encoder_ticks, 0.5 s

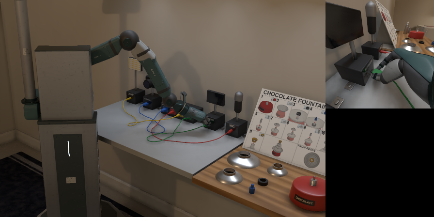R joints 98 55 97 -28 51, -5 -684 41, 40 -52 -76, -73 -68 8, 6, tips 17 32 124, 15 63 125, 7 44 63. Torso joints 602. Base. Camera -2054 -278 946, 93 -8 -37, -8 -100 1
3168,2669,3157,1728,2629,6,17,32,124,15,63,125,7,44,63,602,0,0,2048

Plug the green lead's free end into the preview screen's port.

3159,2676,3145,1724,2622,0,18,40,122,16,55,123,7,45,63,602,0,0,2048
